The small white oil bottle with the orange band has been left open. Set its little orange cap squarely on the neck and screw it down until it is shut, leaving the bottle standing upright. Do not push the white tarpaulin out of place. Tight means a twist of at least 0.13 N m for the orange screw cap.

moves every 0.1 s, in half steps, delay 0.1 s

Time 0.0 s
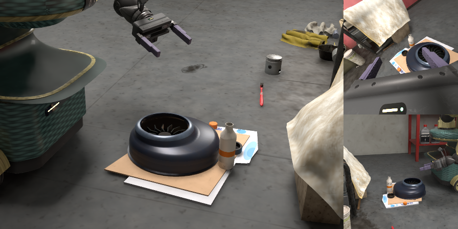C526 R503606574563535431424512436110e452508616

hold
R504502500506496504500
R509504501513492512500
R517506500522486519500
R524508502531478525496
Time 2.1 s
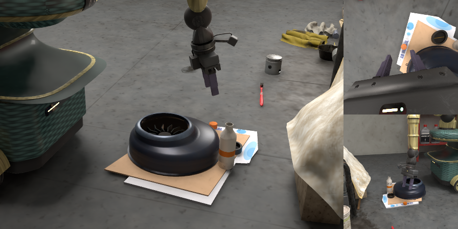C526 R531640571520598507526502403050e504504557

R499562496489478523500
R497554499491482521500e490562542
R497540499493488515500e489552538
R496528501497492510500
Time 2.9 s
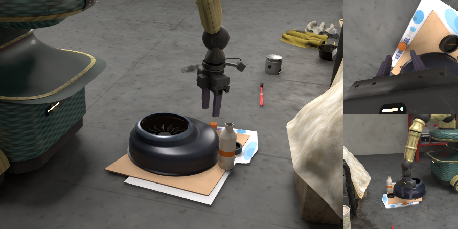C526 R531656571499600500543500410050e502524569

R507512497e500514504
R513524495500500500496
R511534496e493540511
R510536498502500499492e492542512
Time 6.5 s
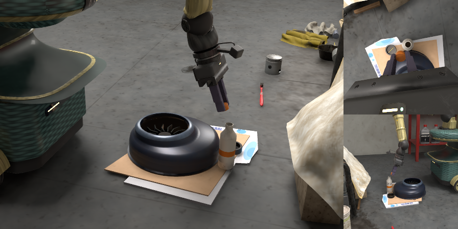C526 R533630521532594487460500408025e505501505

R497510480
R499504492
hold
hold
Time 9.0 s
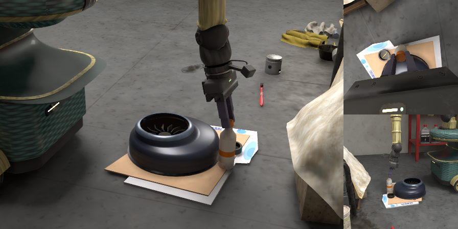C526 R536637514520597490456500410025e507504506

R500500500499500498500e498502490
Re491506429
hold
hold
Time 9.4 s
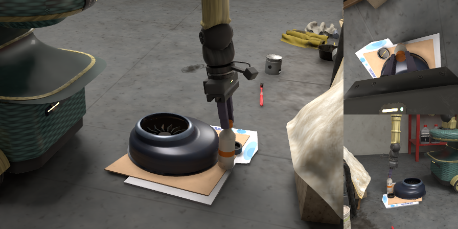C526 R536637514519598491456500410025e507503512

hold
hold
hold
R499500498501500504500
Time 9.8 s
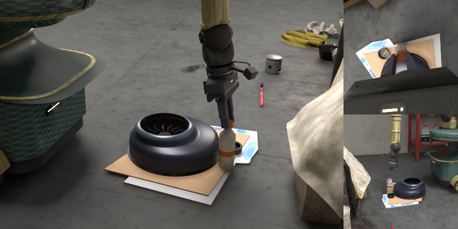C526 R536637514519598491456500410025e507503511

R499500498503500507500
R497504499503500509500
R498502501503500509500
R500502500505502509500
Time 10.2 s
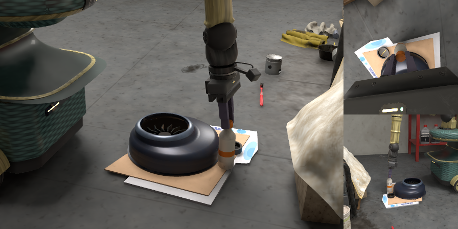C526 R536637513514599493456500410025e508503519

R502502499505502509500e504524609
R502500499504500511500
R503500501504498511500
R501500497504500511500
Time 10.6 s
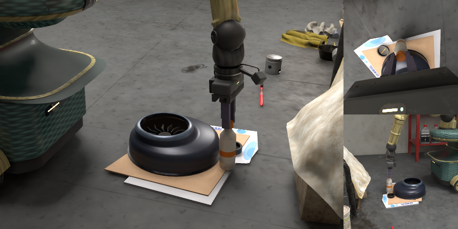C526 R536637514506600497456500410025e509507540

R500500500504500511500
R500498500503500507500
R500498500
hold
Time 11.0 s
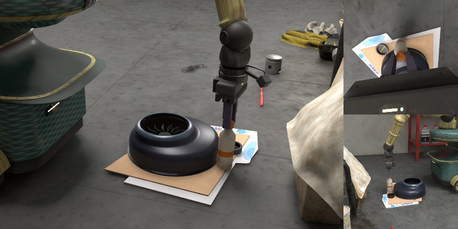C526 R536637513500600499456499410025e509511544

hold
hold
R500500500
R500504500
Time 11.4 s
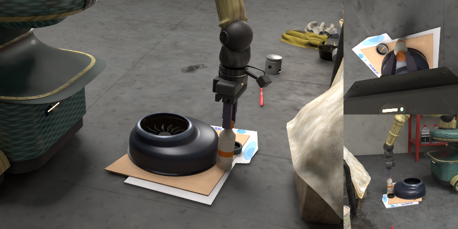C526 R536637513500600499456499410025e509511544

R500506500
R500508500
R500500500
hold
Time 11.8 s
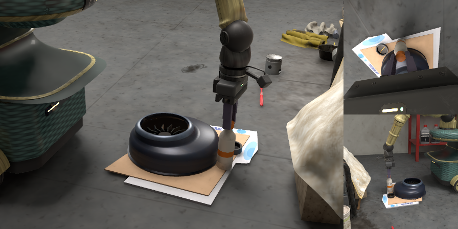C526 R536637513500600499456499410025e509511544

hold
hold
hold
hold
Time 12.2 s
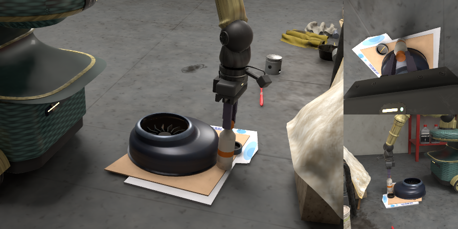C526 R536637513500600499456499410025e509511544

R496506500500528500500
R493510498500558500500
R494512500500586500500
R496512500500604500500
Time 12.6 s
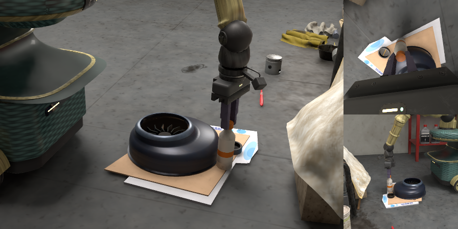C526 R536637513501600500433500426025e509511546

R496512500501614502500
R496512500501616502500
R498512501501616502500
R498512501500616500500
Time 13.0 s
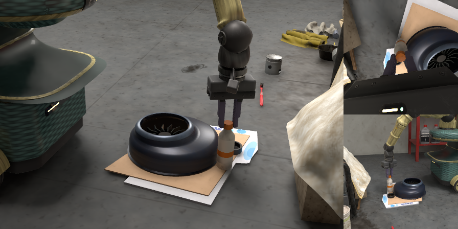C526 R536637513500600500400500499025e508515552

R498512501500616500500
R498512501500616500500
R498512501500616500500
R498512501499614498500
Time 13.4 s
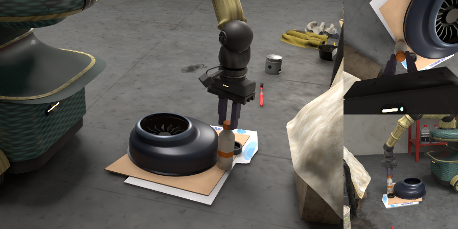C526 R536637513499600500434500575025e507519556

R498512501499616498500
R499512498499616498500
R499510498500610500500
R499504498500598500500
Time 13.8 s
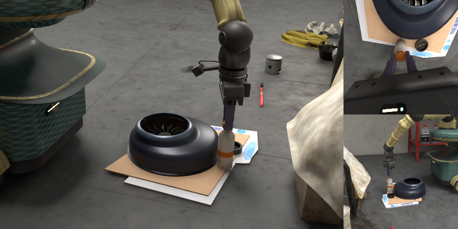C526 R536637513499600500512500599025e506521558

R500502500499574498514
R500502500499538498510
R500500500
hold
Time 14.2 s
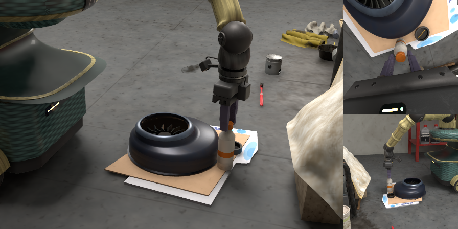C526 R536638513500600501553500585035e506521559

R500498500500484500500
R500500500500452500500
R500500500500422500500
R500498500500402500500
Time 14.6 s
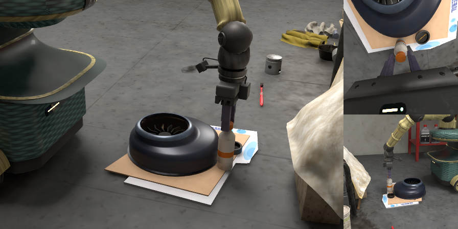C526 R536638513500600500531500595035e506521559

R500498500500390500500
R500500500500386500500
R500500500500388500500
R500500500500388500500
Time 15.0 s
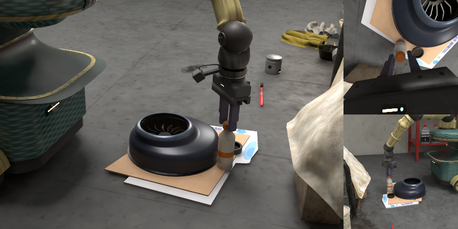C526 R536638513500600500453500588035e507519557

R501500502500386500500
R500498500500386500500
R500498500500388500500
R500500500500388500500
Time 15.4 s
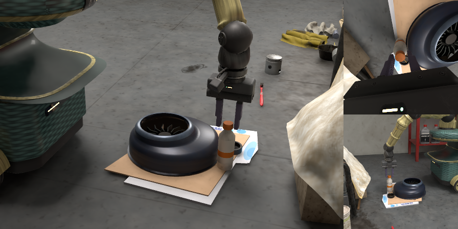C526 R536637513500600500403500523035e507517554

R500500500500386500500e504482475
R499500498500386500500
R500498500500388500500
R501500502500386500500
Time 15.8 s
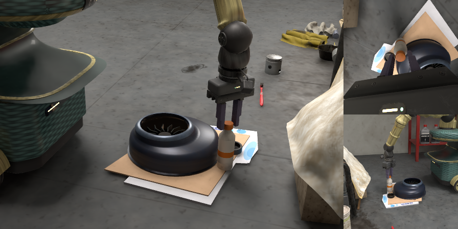C526 R536638513500600500418500443035e508514549

R501500502500382500500e502478461
R500500500500380500500
R500498500500382500500
R500498500500382500500
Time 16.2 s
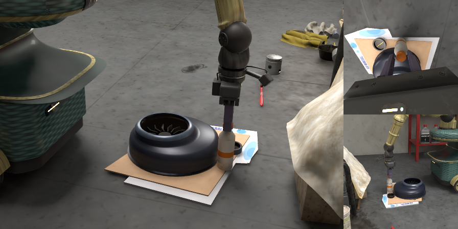C526 R536638513500600500492500400035e509510541

R500498500502382499500
R500500500502382499500
R501500502500384500500
R503498501500398500500
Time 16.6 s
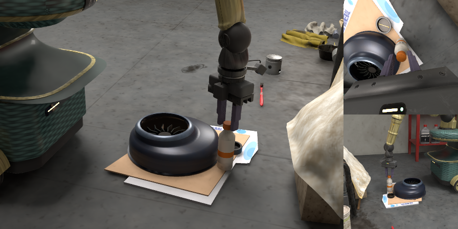C526 R536638513501600500571500430035e509507532

R502498499500418500465e500498487
R499500498500450500500
hold
R498500501
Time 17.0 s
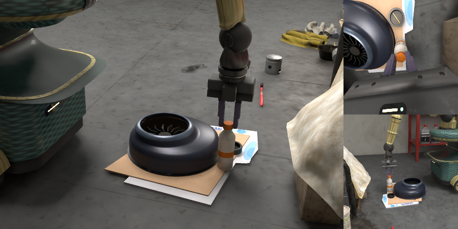C526 R536637513501600500597500474025e509506528

hold
hold
R500506500500526500500
R500510500500556500500
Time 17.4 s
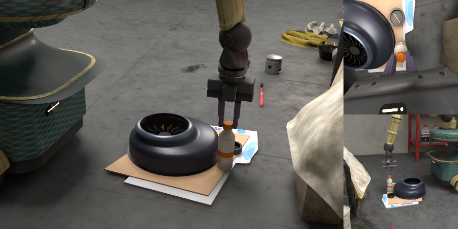C526 R536637513501600500596499472025e509506528

R499512498500586500500
R497512499500608500500
R497512499500618500500
R497512499500618500500
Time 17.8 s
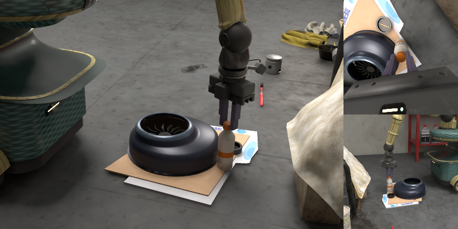C526 R536638513501600500558499418025e510507534

R497512497501620502500
R497512497501620502500
R497512497500618500500e499526532
R497512497498618501500e499524526
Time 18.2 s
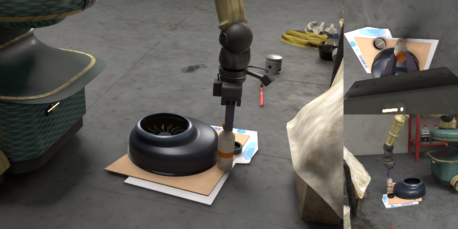C526 R536638513500600500474500403025e509511544

R497512497500620500500e498526529
R496512500500620500500e498528529
R496512500498618501500e498528524
R496512500498614501500
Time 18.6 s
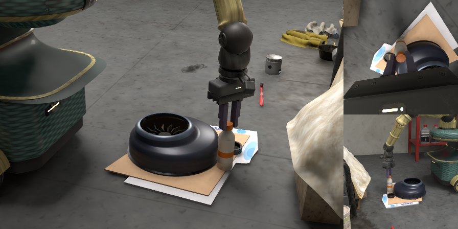C526 R536638512500600500409500458025e508515550

R496512500500614500500
R496512500500614500500
R496512500500614500500
R496512500498614501500
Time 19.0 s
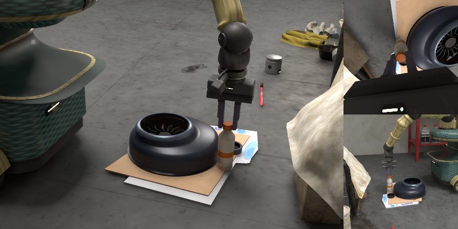C526 R536638512500600500408500539025e508518554

R496512501498614501500
R496512501500614500500
R496512501500612500500
R498512501498614501500
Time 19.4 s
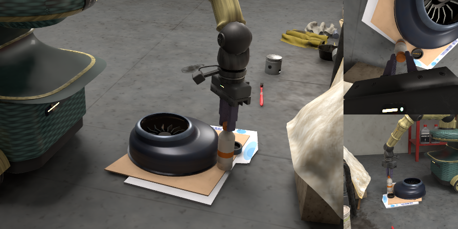C526 R535638513500600501467499594025e507520556

R498510501498608501500
R498504501500596500500
R498502501500568500515
R499502498498532501510
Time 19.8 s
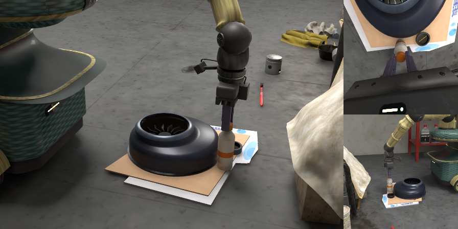C526 R535638513500600501538499592025e506521558

R502500499498510501500
R500498500500502500500
R500498500500484500500
R504500499500454500500
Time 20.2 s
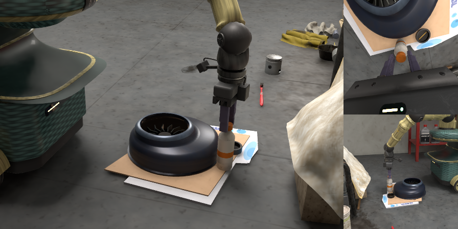C526 R535638513500600500545500589035e506521559

R504500499500428500500
R501500497500410500500
R500500500500400500500
R500500500500396500500
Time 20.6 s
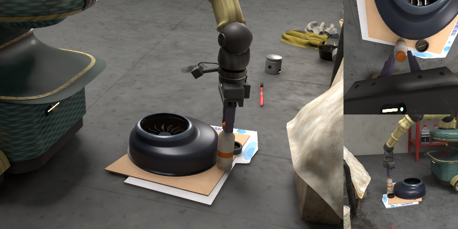C526 R536638513500600500490500599035e507521557

R500498500500396500500
R500498500501396502500
R500500500501396502500
R500500500500396500500
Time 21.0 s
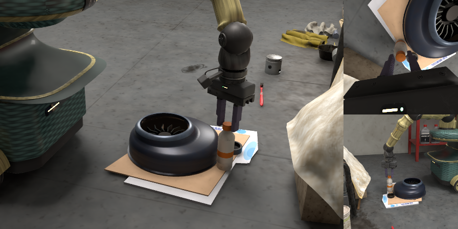C526 R536638513499600500423499564035e507519555

R500500500500406500500
R500500500500422500500
R500500500500448500465
R500498500500476500500
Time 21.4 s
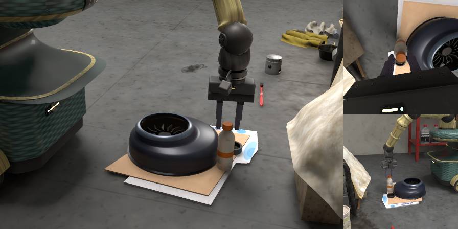C526 R536638513499600500400499505035e508517552

hold
hold
hold
hold
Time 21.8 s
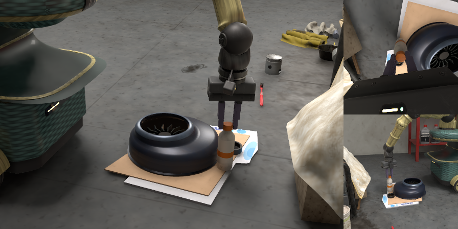C526 R536638513499600500400499499025e508516552

R498502501
R498508501
R498514501500508500500
R498518501500524500500
